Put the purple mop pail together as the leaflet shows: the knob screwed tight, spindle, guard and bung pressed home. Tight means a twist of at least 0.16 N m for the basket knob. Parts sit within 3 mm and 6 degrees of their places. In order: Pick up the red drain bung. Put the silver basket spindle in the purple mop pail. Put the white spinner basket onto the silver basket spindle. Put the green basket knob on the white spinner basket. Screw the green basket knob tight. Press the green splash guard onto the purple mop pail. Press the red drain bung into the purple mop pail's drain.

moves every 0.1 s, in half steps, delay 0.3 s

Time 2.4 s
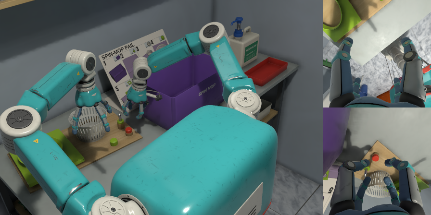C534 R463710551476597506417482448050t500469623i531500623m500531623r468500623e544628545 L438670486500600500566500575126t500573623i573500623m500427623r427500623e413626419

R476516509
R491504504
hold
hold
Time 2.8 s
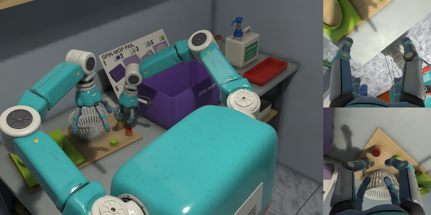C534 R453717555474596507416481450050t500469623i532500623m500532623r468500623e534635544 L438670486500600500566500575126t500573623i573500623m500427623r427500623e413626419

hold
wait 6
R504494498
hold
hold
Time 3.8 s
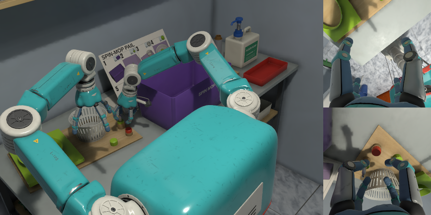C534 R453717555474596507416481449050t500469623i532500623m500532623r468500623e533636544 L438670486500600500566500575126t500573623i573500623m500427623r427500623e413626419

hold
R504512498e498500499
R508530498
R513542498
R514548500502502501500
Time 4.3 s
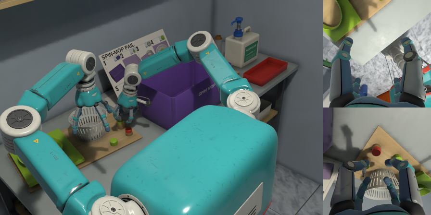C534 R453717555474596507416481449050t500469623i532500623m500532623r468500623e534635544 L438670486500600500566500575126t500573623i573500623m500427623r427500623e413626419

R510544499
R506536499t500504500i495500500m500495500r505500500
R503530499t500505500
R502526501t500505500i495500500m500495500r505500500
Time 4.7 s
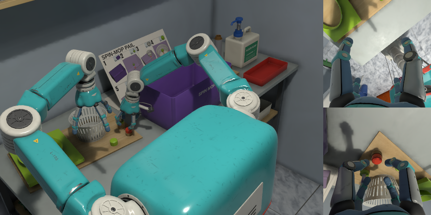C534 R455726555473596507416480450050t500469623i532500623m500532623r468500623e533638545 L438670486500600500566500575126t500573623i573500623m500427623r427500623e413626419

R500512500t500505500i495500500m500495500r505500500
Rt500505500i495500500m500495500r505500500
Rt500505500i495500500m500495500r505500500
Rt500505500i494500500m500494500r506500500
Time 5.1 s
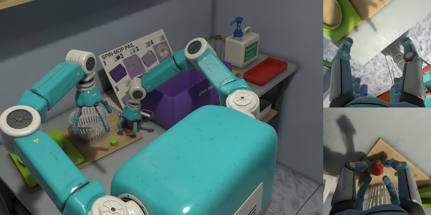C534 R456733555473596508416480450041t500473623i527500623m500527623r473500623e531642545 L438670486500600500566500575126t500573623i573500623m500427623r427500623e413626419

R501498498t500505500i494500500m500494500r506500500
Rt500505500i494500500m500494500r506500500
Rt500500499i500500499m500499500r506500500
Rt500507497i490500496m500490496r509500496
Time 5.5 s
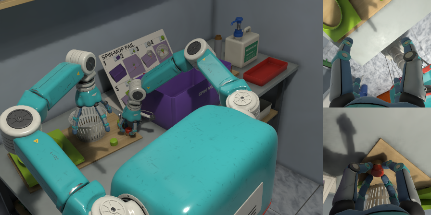C534 R456734555473596508416481450029t500479623i522500623m500522623r478500623e531643545 L438670486500600500566500575126t500573623i573500623m500427623r427500623e413626419

Rt500518490i474500485m500474485r525500485
Rt500523487i467500479m500468479r530500479
Rt500523486i467500477m500468477r530500478
Rm500469478
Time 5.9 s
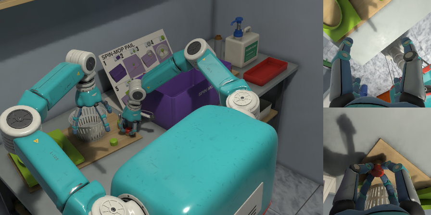C534 R456734555473596508416481450025t500481623i520500624m500519624r482500624e531643545 L438670486500600500566500575126t500573623i573500623m500427623r427500623e413626419

R502494501t500526483i463500472m500465473r534500474 Lt500496500i496500500m500504500r504500500
R502478501t500528480i460500467m500462468r536500470 Lt500488500i488500500m500512500r512500500
R502456497 Lt500488500i488500500m500512500r512500500
R506438483t500526482i463500471m500464472r534500473 Lt500490500i489500500m500511500r511500500
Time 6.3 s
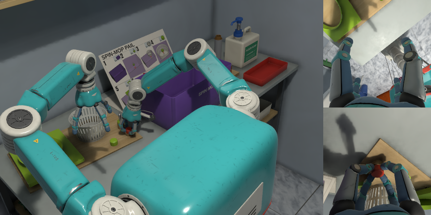C534 R456734555473596508416481450022t500482622i519500623m500517623r484500622e531643545 L438670486500600500566500575126t500573623i573500623m500427623r427500623e413626419

R514432466t500520488i470500480m501471481r527500482 Lt500494500i489500500m500511500r511500500
R521426452m501471481 Lt500495500i489500500m500511500r511500500
R524422439m501471481 Lt500495500i489500500m500511500r511500500
R522420434m501471481e528438485 Lt500494500i489500500m500511500r511500500
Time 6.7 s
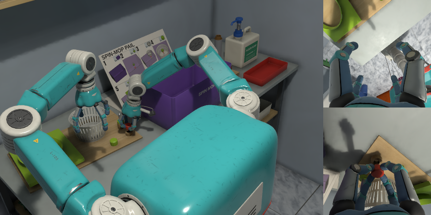C534 R456726554473596508416481450021t500483622i518500623m500517623r484500622e534638545 L438670486500600500566500575106t500560623i560500623m500440623r440500623e413626419

R523422432 Lt500493500i489500500m500511500r511500500
R521430435t500522487i468500478m501469479r529500480e523442479 Lt500492500i489500500m500511500r512500500
R518436436m501469479e506416457 Lt500491500i488500500m500512500r512500500
R517434435m501469479e496394434 Lt500491500i495500500m500505500r505500500
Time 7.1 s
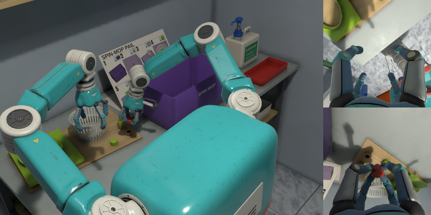C534 R461710542473596508416480450022t500482622i519500623m500517623r484500622e540625543 L438670486500600499566500575087t500553624i547500624m500453624r453500624e413626419

R517428431500498500500m501469479e500396425 Lt500489500i495500500m500505500r505500500
R518424426e506412426 Lt500497499i497500499m500503499r503500499
R516424425e513428430 Lt500491497i483500495m500517495r517500495
R510426424m501469479e513438433 Lt500495500i498500500m500502500r501500500
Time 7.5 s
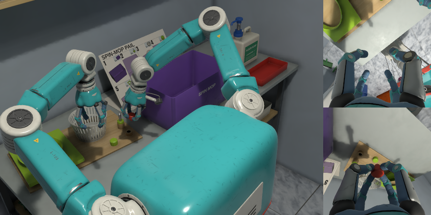C534 R465696528473596508416480450022t500483622i519500623m500517623r484500622e542608534 L438670486500600499566500575064t500542624i535500624m500465624r465500624e413626419

R505428423m501469478e511448436 Lt500491498i490500497m500510497r510500497
R499432422m501469478e506454438 Lt500483495i481500492m500519492r519500492
R491438424m501469479e497464440 Lt500501501i506500501m500494501r494500501
R487452433m501469479e494472449
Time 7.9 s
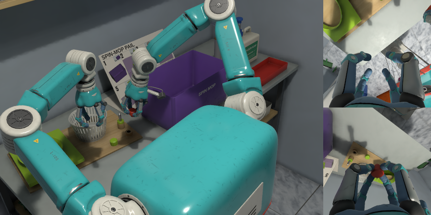C534 R468680513473596508416480450022t500483622i519500623m500517623r484500622e545591518 L438670486500600499566500575045t500533622i525500621m500475621r475500621e413626419

R491468450m502469478e494480461 Lt500509503r485500505
R496482472m502469478r529499480e496488476
R498492487i468499478m502469478r529499480e498496492
Ri468499478m502469479r529499480
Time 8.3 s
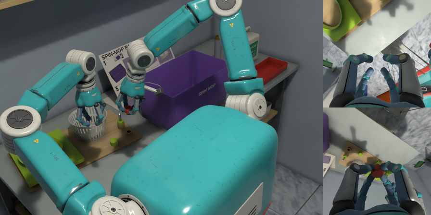C534 R467667497473596508416481450022t500483622i519500623m500517623r484500622e545583505 L438670486500600500566500575040t500529622i525500621m500475621r475500621e413626419

Rm502469478r529499480
Rm502469478r529499480
Rm502469478r529499480
Rm502469478r529499480
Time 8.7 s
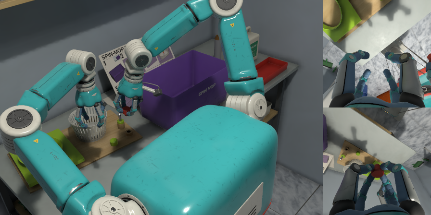C534 R466665493473596508416481450022t500483622i519500623m500517623r484500622e544581502 L438670486500600500566500575050t500532623i532500623m500468623r469500623e413626419

Ri468499477m502469478r529499480 L503494499
Ri468499477m502469478r529499480
Ri468499477m502469478r529499480
Ri468499478m502469478r529499480
Ri468499478m502469478r529499480 L501498498
Ri468499477m502469478r529499480
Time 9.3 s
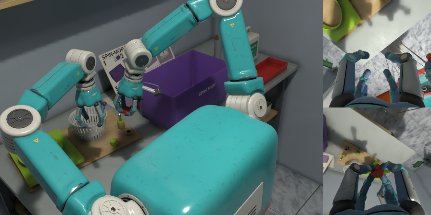C534 R466665493473596508416480450022t500483622i519500623m500517623r484500622e544581502 L438670486500600500566500575050t500532623i532500623m500468623r469500623e413626419

Ri468499477m502469478r529499480 B499500496
Ri468499477m502469478r529499480 B498500490
Ri468499477m502469478r529499480 B497500483
R504496498i468499477m502469478r529499480 B496500476
R504496500i468499477m502469478r529499480 L504496498 B494499469
Ri468499477m503469478r529499480 B493498463
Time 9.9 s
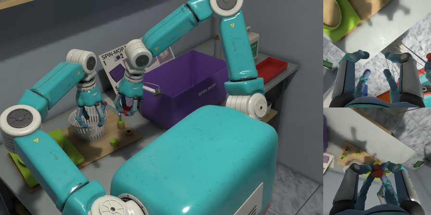C534 R466665493473596508415481451022t500483622i519500623m500517623r484500622e545581501 L439670486500600500567500574050t500532623i532500623m500468623r469500623e413626419

Ri468499477m503469478r529499480 B492497457
Ri468499477m503469478r529499480 L502498501 B491496451
Ri468499477m503469478r529499480 B490494443
Ri468499477m503469478r529499480 B489493436
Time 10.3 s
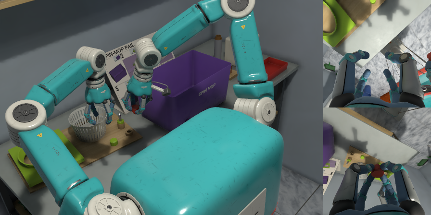C534 R475665495474596510412480458022t500483622i519500623m500517623r484500622e554581497 L446670490500600500573500569050t500532623i532500623m500468623r469500623e415626426

Ri467499477m503469478r529499480 B488492428
R503498499i467499477m503469478r529499480 B487490420
Ri467499477m503469478r529499480 L502498501 B486489414
Ri467499477m503469478r529499480 B486487407
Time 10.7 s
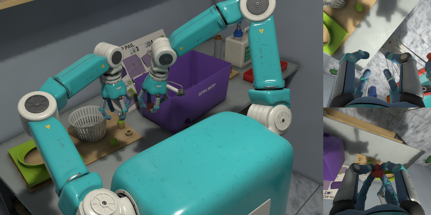C534 R488665497475596514407480470022t500483622i519500623m500517623r484500622e566581488 L459670496500600500581500559050t500532623i532500623m500468623r469500623e420626436

Ri467499477m503469478r529499480 B487485399
R502498500t501522487i467499477m503469478r529499480 L502498500 B487484394
Rt501522487i467499477m503469478r529499480 L502498500500502500500 B487482391
R500498500500502500500t501522487i467499477m503469478r529499480 B487480389
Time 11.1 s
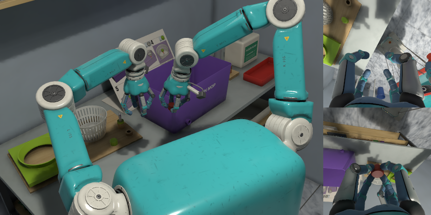C534 R507665495478596518403480487022t500483622i519500623m500517623r484500622e582581472 L478670500500600500590500543050t500532623i532500623m500468623r469500623e428626448

R500498500t501522487i467499477m503469478r529499480 B487478388
R500498500t501522487i467499477m503469478r529499480 B487476386
Rt501522487i467499477m503469478r529499480 B487474386
Rt501522487i467499477m503469478r529499480 B487472387
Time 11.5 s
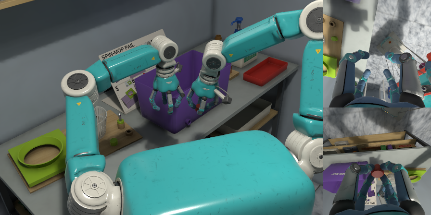C534 R529665491483596523403480511022t500482622i519500623m500517623r484500622e597581451 L503670501500600500598500520050t500532623i532500623m500468623r469500623e442626463

Rt501522487i467499477m503469478r529499480 L500498500 B487469388
Rt501522487i467499476m503469478r529499480 B487467390
Rt501522487i467499476m503469478r529499480 B487465392
Rt501522487i467499476m503469478r529499480 B487463395
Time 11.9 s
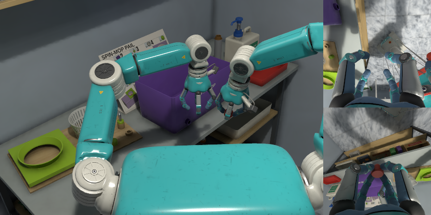C534 R551665481489596526408480535022t500482622i519500623m500517623r484500622e607581425 L528670498500600499600500495050t500532623i532500623m500468623r469500623e460626476

Rt501522487i467499476m503469478r529498480 B486461396
Rt501522487i467499476m503469478r528498480 B487458400
Rt501522487i467499476m503469478r528498480 B488456405
Rt501522487i467499476m503469478r528498480 B488454412
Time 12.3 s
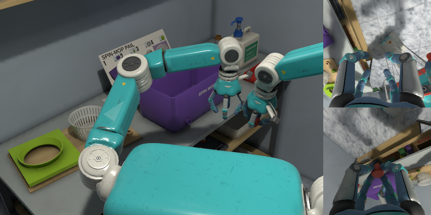C534 R569665468496596528419480555022t500482622i518500623m500517623r484500622e610581401 L551670490500600500596500472050t500532623i532500623m500468623r469500623e479626484

Rt501522487i467499476m503469478r528498481 B488452417
Rt501522487i467499476m503469478r528498481 B489450420
Rt501522487i467498476m503469478r528498481 B490448427
Rt501522487i467498476m503469478r528498481 B491446441
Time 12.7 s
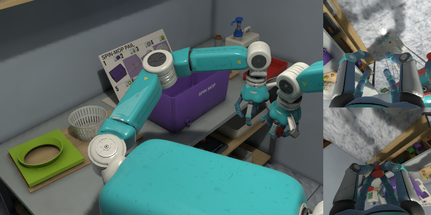C534 R583665454501596528432480571022t500482622i518500623m500517623r484500622e609581380 L569670479500600500588500453050t500532623i532500623m500468623r469500623e498626488

Rt501522487i467498476m503469478r528498481 L499498502500498500500 B491443456
R496498502500498500500t501522487i467498476m503469478r528498481 B491442464
Rt501522487i467498476m504469478r528498481 L496496499 B491441462
Rt501522487i467498476m504469478r528498481 B493440466
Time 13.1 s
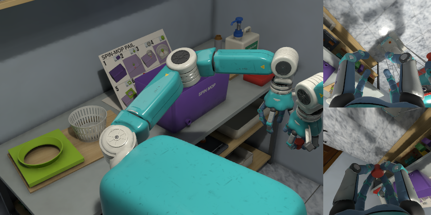C534 R592665441506596527446480582022t500482622i518500623m500517623r484500622e605581363 L584670468499600500578500437050t500532623i532500623m500468623r469500623e515626490

R503498499t501522487i467498476m504469478r528498481 B494439481
Rt501522487i467498476m504469478r528498481 B497437503
R496498503t501522487i467498476m504469478r528498481 L495496504 B501437515
R494494499t501522487i466498476m504469478r528498481 B508438517
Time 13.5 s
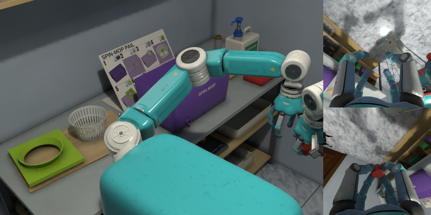C534 R596665433509596527453480586022t500482622i518500623m500517623r484500622e602581355 L590670461500600500572500431050t500532623i532500623m500468623r469500623e524626490

R501498498t501522487i466498476m504469478r528498481 B517438533
Rt501522487i466498476m504469478r528498482 L502500505 B526439546
Rt501522487i466498476m504469478r528498482 B534440557
Rt501522487i466498475m504469478r528498481 B542443565
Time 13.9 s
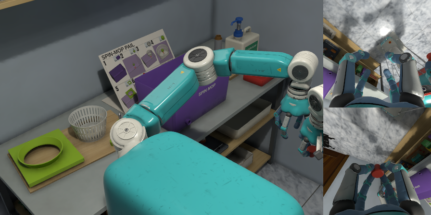C534 R599665433510596527455480587022t500482622i518500623m500517623r484500622e603581355 L593670461500600500571500429050t500532623i532500623m500468623r469500623e528626491

R499498502t501522487i466498475m504469478r528498481 L500498500 B549445570
Rt501522487i466498475m504469478r528498481 B556448576
Rt501522487i466498475m504469478r528498481 B560451580
Rt501522487i466498475m504469478r528498481 L499498502 B563454583
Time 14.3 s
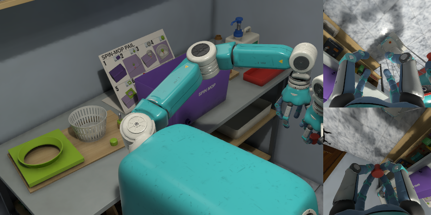C534 R605665449508596527449480584022t500482622i518500623m500517623r484500622e615581371 L597670477500600500575500434050t500532623i532500623m500468623r469500623e530626502

Rt501522487i466498475m504469478r528498481 B564458584
Rt501522487i466498475m504469478r528498482 B565462585
R499498501t501522487i466498475m504469478r528498482 B565465586
Rt501522487i466498475m504469478r528498482 B564469584
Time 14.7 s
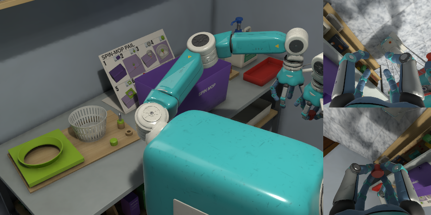C534 R613665480504596528438480576022t500482622i518500623m500517623r484500622e633581404 L601670506500600500584500446050t500532623i532500623m500468623r469500623e531626521

Rt501522487i466498475m504469478r528498482 B562472581
Rt501522487i466498475m504469478r528498482 B560476578
Rt501522487i466498475m504469478r528498482 B557479576
Rt501522487i466498475m504469478r528498482 B552482572
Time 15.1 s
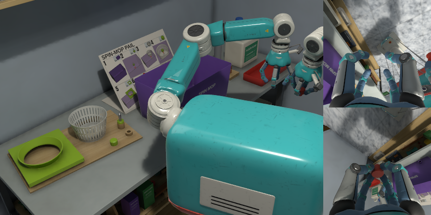C534 R615665516499596528426480564022t500482622i518500623m500517623r484500622e648581444 L599670540500600500592500461050t500532623i532500623m500468623r469500623e528626542

Rt501522487i466498475m504469478r528498482 B547484566
R498496497t501522487i466498475m504469478r528498482 L498496497 B540486560
Rt501522487i466498475m504469478r528498482 B533488555
Rt501522487i466498475m504469478r527498482 B525490548
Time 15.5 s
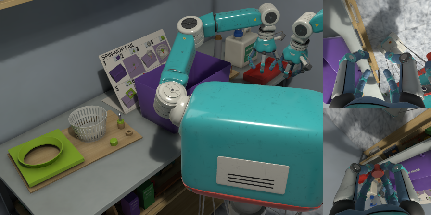C534 R613665547495596527417480553022t500482622i518500623m500517623r484500622e656581480 L594670568500600499597500475050t500532623i532500623m500468623r469500623e523626560

Rt501522487i466498475m504469478r527498482 B517491541
Rt501522487i466498475m504469478r527498482 B508492534
Rt501522487i466498475m504469478r527498482
Rt501522487i466498475m504469478r527498482
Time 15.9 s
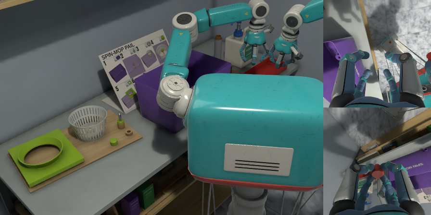C534 R610665565492596527413480546022t500482622i518500623m500517623r484500622e659581502 L589670584500600499599500483050t500532623i532500623m500468623r469500623e519626570

R502496495t501522487i466498475m504469478r527498482 L503498497
Rt501522487i466498475m504469478r527498482
R500498500t501522487i466498475m504469478r527498482 L500498500
Rt501522487i466498474m504469478r527498482
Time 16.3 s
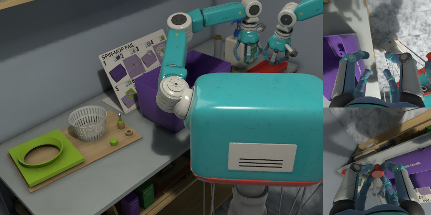C534 R606665568491596526411480540022t500482622i518500623m500517623r484500622e658581509 L584670587500600500599500489050t500532623i532500623m500468623r469500623e514626569

Rt501522487i466498474m504469478r527498482
Rt501522487i466498474m504469478r527498482
Rt501522487i466498475m504469478r527498482
Rt501522487i466498475m504469478r527498482 B500500500
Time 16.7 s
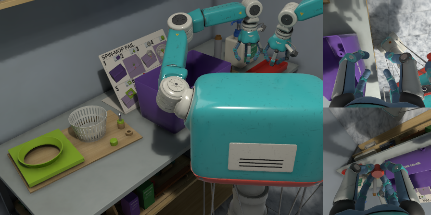C534 R606665568491596526411480540022t500482622i518500623m500517623r484500622e658581509 L584670587500600499599500489050t500532623i532500623m500468623r469500623e515626569

Rt501522487i466498475m504469478r527498482 L484498494500496500500
Rt501522487i466498474m504469478r527498482 L465500489500492500500
Rt501522487i466498474m504469478r527498482 L438504483500486500500
Rt501522487i466498475m504469478r527498483 L418506476500482500500
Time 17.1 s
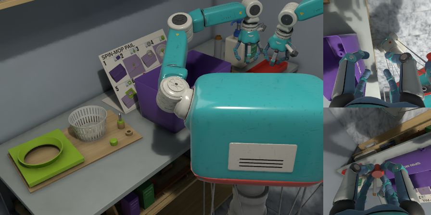C534 R606665569491596527411480540022t500482622i518500623m500517623r484500622e658581509 L584670587500600500599500489050t500532623i532500623m500468623r469500623e515626569

Rt501522487i466498475m504469478r527498483 L405506476500480500500
Rt501522487i466498474m504469478r527498482 L399506478500478500500
Rt501522487i466498474m504469478r527498482 L397508479500476500500
Rt501522487i466498474m504469478r527498482 L400506480500476500500
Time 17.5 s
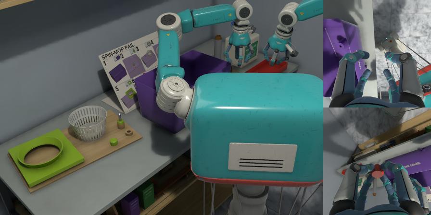C534 R606665568491596527411480540022t500482622i518500623m500517623r484500622e658581509 L572671584500600500600500498050t500532623i532500623m500468623r469500623e501626570

Rt501522487i466498475m504469478r527498483 L398504481500478500500
Rt501522487i466498475m504469478r527498483 L397506483500478500500
Rt501522487i466498474m504469478r527497482 L398506485498478501500e408500448
Rt501522487i466498474m504469478r527497482 L400506484499478503500
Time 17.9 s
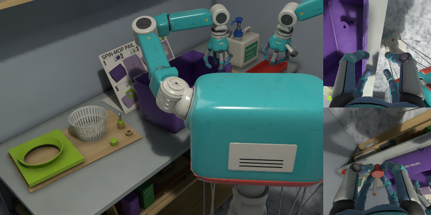C534 R606665568491596526411480540022t500482622i518500623m500517623r484500622e658581509 L550673579501600500599499516050t500532623i532500623m500468623r469500623e479627565

Rt501523487i465498474m504469478r528497482 L400506484501478502500
Rt501523487i465498474m504469478r528497482 L398506485500478500500
Rt501523487i465498474m504469478r528497482 L397508488500478500500
Rt501523486i465498473m504469477r528497482 L397510488498476501500
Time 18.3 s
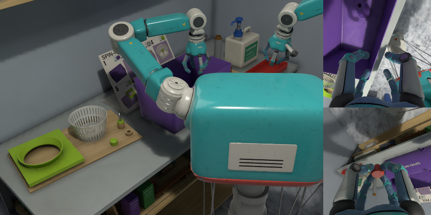C534 R606665568491596526411480540022t500482622i518500623m500517623r484500622e658581509 L528675575500600500595500532050t500532623i532500623m500468623r469500623e458627554

Rt501523486i465498473m504469477r528497482 L398510490498476501500
Rt501523486i465498474m504469478r528497482 L398512491500478500500
Rt501523486i465498474m504469478r528497482 L398514491501478502500
Rt501524485i464498472m504468477r529497481 L400518491501478502500
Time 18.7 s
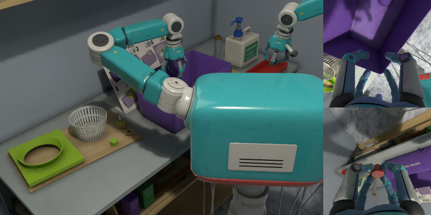C534 R606665568491596526411480540021t500482623i518500623m500517623r484500622e658581509 L505677572501600500588500548050t500532623i532500623m500468623r469500623e442630537

Rt501524485i464498472m504468477r529497481 L401522492500478500500
Rt501524485i464498471m504468476r529497480 L401526492500478500500
Rt501525485i463498471m504467476r530497480 L404532493500478500500
Rt501525484i463498470m504466475r530497479 L407538496501478502500
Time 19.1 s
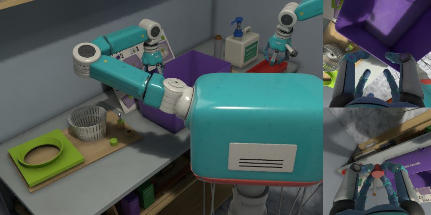C534 R606665568491596526411480540021t500482623i518500623m500517622r484500622e658581509 L483681570500600500578500562050t500532623i532500623m500468623r469500623e433631518

Rt501526483i462498469m504466474r531497478 L414548498501478502500
Rt501526483i462498468m504465473r532497477 L420560497500476500500
Rt501526483i461498468m504465473r532497477 L436570497500480500500
Rt501526483i461498468m504465473r532497477 L454578498501488502500
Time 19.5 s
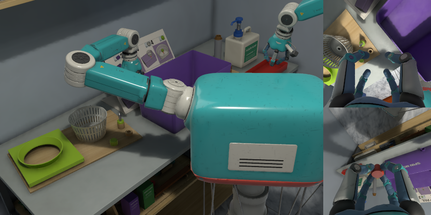C534 R606665568491596527411480540021t500482623i518500623m500517622r484500622e658581509 L464687569501600500568500573050t500532623i532500623m500468623r469500623e430631504

Rt501527482i461498468m504465473r532497477 L474570500
Rt501527482i461498468m504465473r532497477 L487552501500498500500
Rt501527483i461498468m504465473r532497478 L496528500
Rt501526483i461498468m504465473r532497478 L499508498
